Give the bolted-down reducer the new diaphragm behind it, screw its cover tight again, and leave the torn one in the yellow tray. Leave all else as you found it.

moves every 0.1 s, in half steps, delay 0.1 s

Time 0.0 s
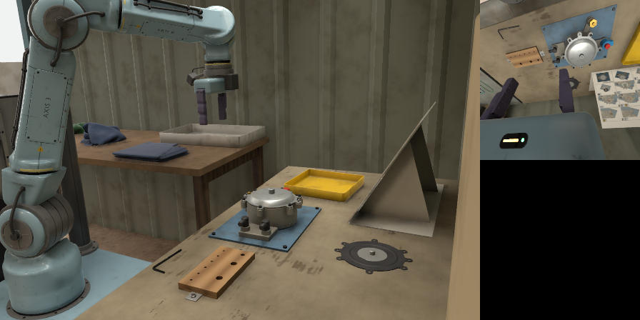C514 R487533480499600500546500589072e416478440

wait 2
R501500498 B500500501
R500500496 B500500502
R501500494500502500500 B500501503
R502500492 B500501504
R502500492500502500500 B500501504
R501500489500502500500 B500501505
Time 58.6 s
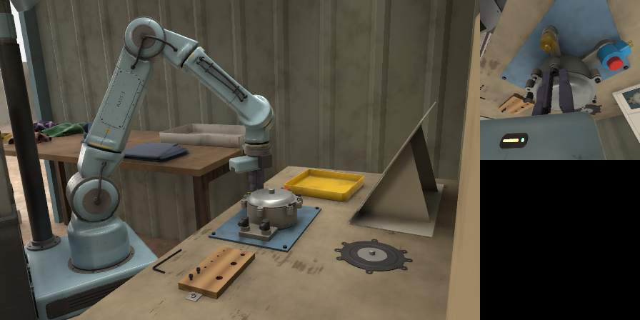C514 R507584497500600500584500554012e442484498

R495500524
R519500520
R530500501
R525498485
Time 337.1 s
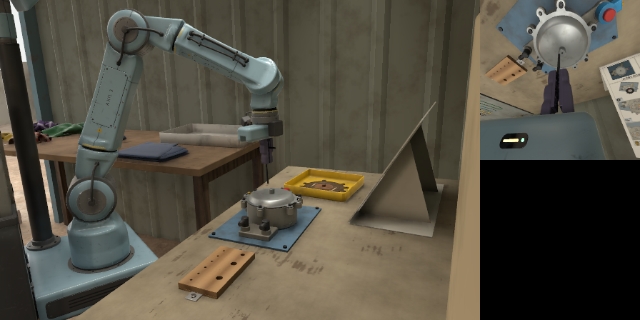C514 R514561482502600498566500575003e437480488

R519502474497410496500
R519504474499410497500
R517506475499410497500
R516506477500412496500
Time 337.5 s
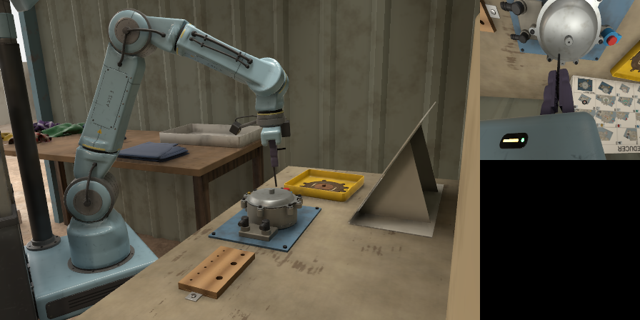C514 R518562477506600500503500600003e439481484

R516506477502412496500
R517506475502412496500
R515508474502412496500
R514510476501414498500
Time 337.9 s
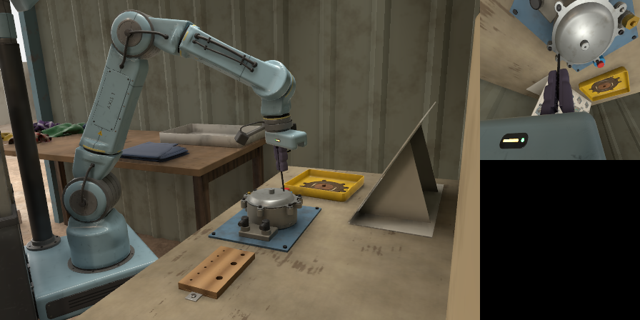C514 R522564470507600506433500575003e443482477

R514514480503426499500
R510520485503444499500
R505516489501464498500
R502506496
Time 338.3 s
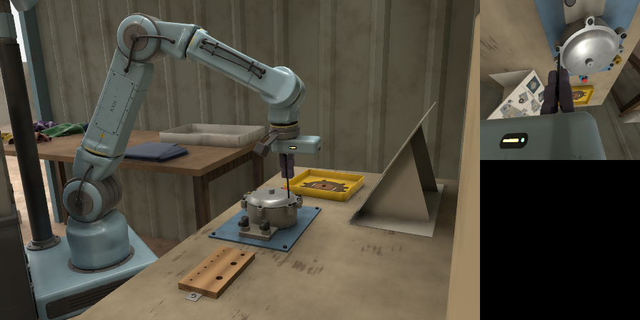C514 R524567467504599510409500541003e447484474

hold
hold
R500502500
R501508503
R503514504
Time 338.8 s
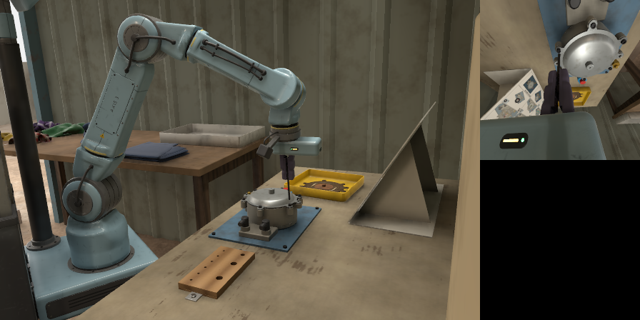C514 R524567467504599510408500538003e448485473

R501514503
R500510500
R498506495502504501500
R499506493502508501500
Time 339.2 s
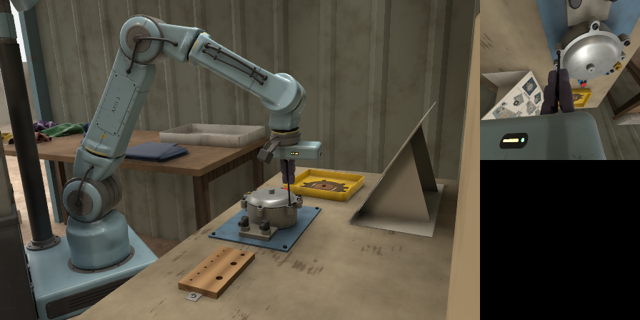C514 R524570467504599510408500538003e449485473

R498506495501520503500
R499504497499532506500
R499504497501538507500
R499504497501538507500
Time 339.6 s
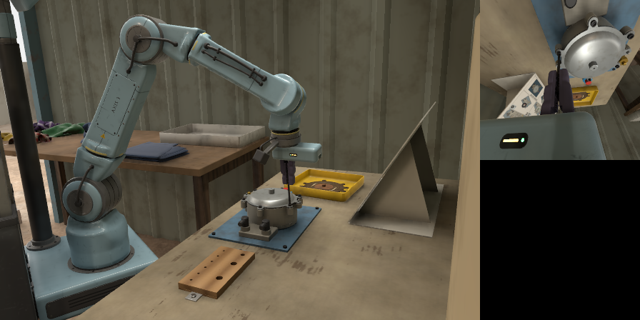C514 R525570467504599511414498551003e449485473

R499504497501538507500
R499504497501538507500
R499504497501538507500
R499504497501538507500
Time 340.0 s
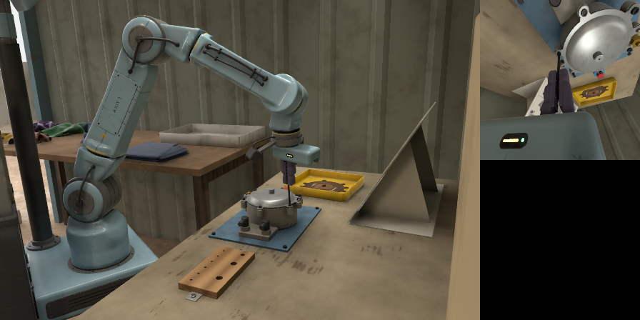C514 R525570467504599512432494573003e450486474

R499504497500538509500
R500504496500540509500
R500504496501540507500
R499504497501538507500
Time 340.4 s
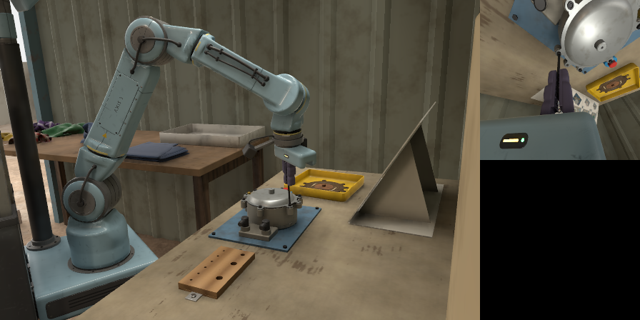C514 R525570466502599513456490589003e451486476

R499504497498538508500
R500504500497540510500
R502504501493542510500
R503504504490544511500
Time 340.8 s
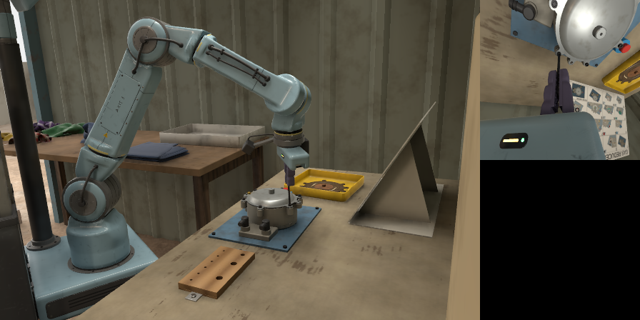C514 R525570466501599513484488598003e452487478

R502504505488544510500
R502504505489546508500
R502504505490546506500
R502504505493546505500
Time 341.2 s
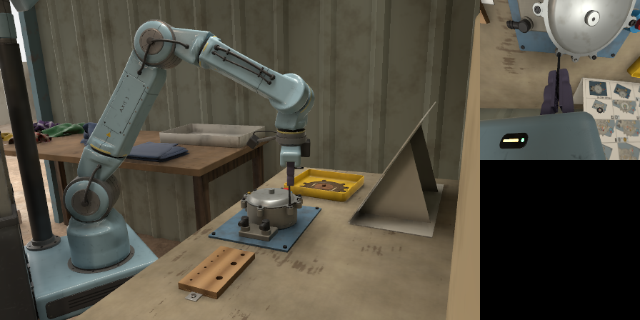C514 R526571467497600505519496598003e454488482

R501504503496550503500
R500504500499552502500
R500504500502554501500
R500504500502556501500
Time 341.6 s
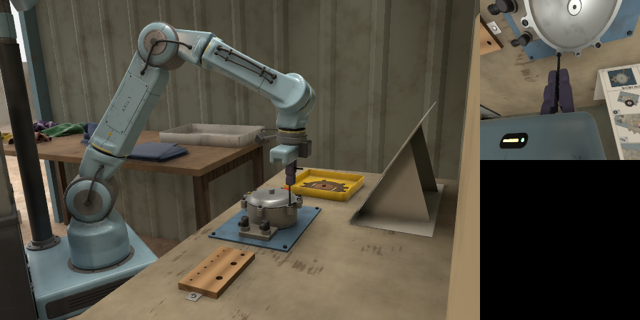C514 R526571468496600502553500585003e455489486

R500504500500556500500
R499504502500556500500
R500504500502554501500
R498504499502554501500
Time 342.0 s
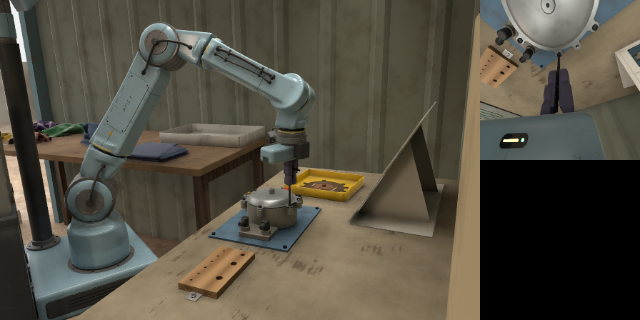C514 R526571467498600503583500555003e455489489

R497504501502556501500
R499504502502554501500
R499504502502542501500
R499504502501528498500
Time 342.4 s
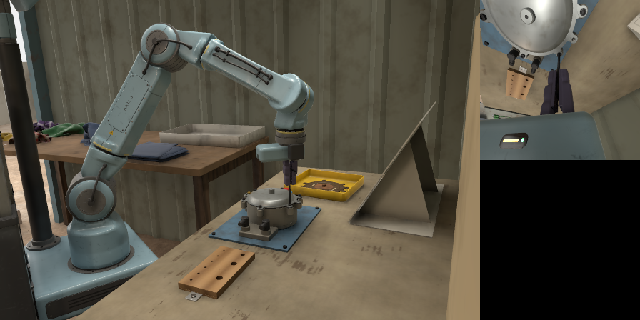C514 R526571467499600504598501519003e456489491

R499504502501522498500
R499504502502520501500
R499504502502520501500
R499504502502520501500
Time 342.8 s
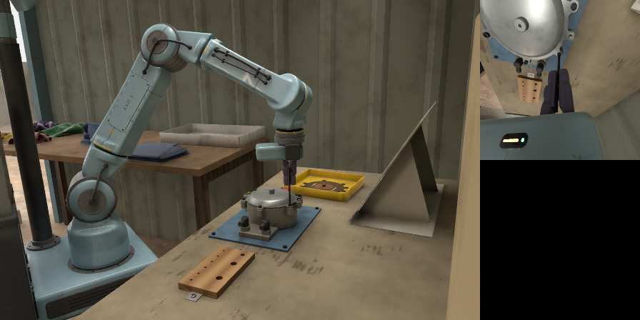C514 R526571467500600504600500501003e455490493

R500500500500498500500
hold
hold
hold
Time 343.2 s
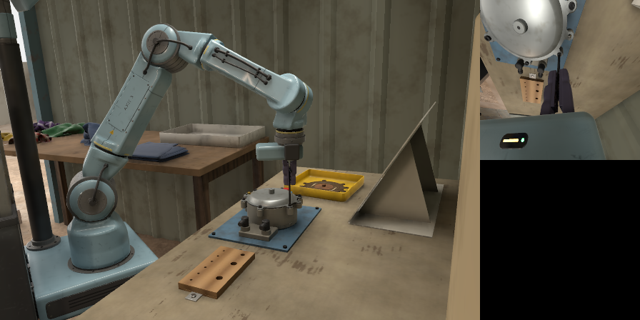C514 R526571467500600504600500499003e455490493

hold
R500498500500496500500
R500496500500494500500
R500492500500494500500
R498486499500494500500
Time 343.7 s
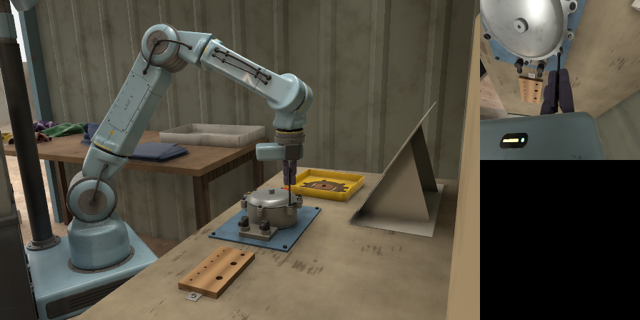C514 R526570467500600504600500502003e455489492

R490480488501488498500
R477476473504478495500
R456490449509460491500
R439510433511444487500
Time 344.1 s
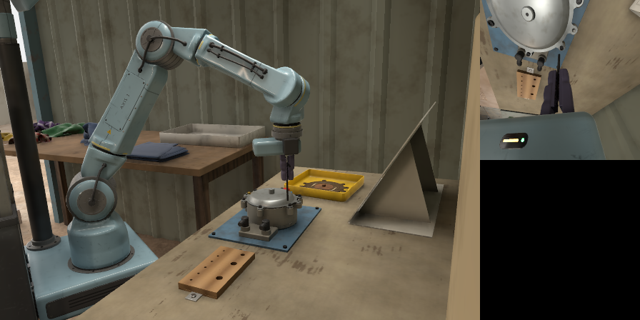C514 R523567464501600505599499511003e452487490

R432520425512438488500
R433522427513438491500
R434524430514440494500
R433526432516442494500
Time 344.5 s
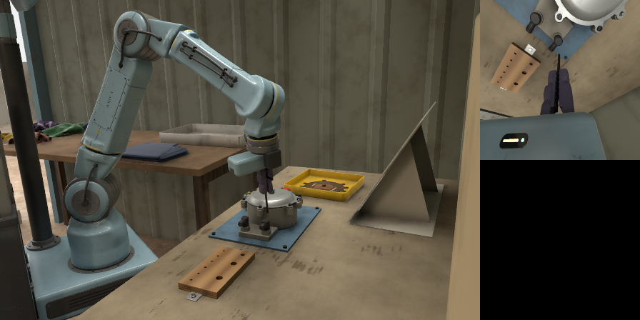C514 R509570449505599516584487552003e444483477

R434528430515440496500
R431530426516438499500
R430530428518438500500
R429528427517440502500
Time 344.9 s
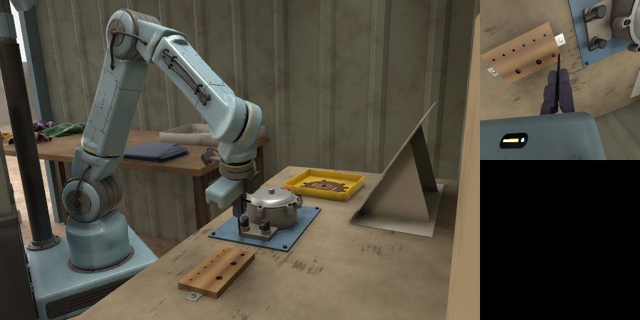C514 R494576434498596529553476582003e444484466

R439528437513448502500
R462530459508466502500
R482524482504484502500
R494510495502494501500
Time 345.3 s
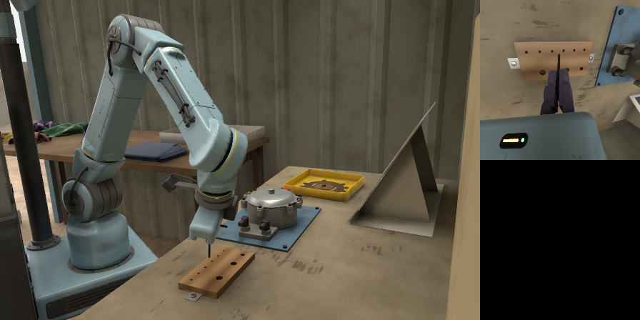C514 R482582421485592536521467592003e448488454

R498502499500498500500
hold
hold
R500502500
R498506499
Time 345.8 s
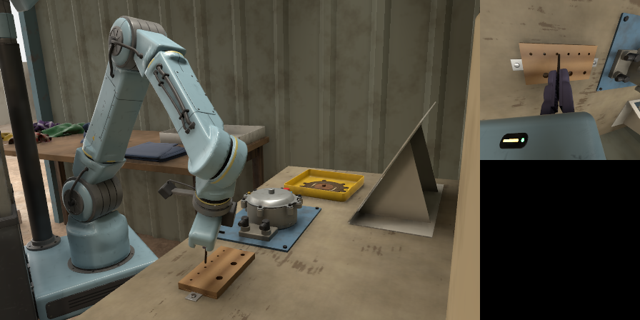C514 R481584420483592536518467593003e449489454

R496508500499500497500
R497510501
R500508500
R503506499
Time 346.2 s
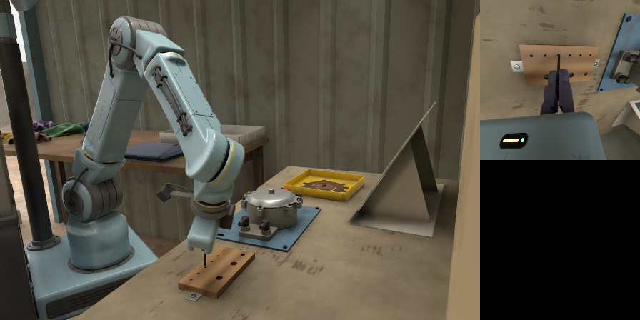C514 R480585420485592536518467593003e449489453

R501504498
R502504496
R503504495
R503504495
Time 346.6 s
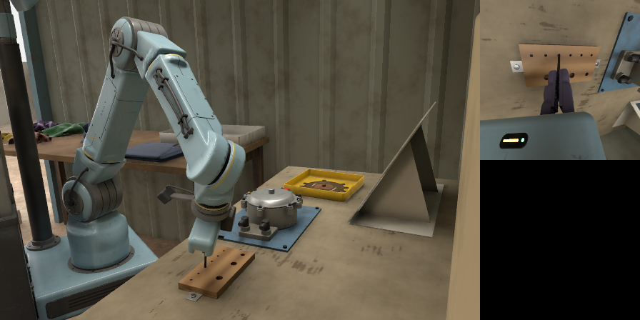C514 R480586420484592536518466592003e449489453

hold
R501502498491500496500
R501502503483502494500
R500500504481500493500
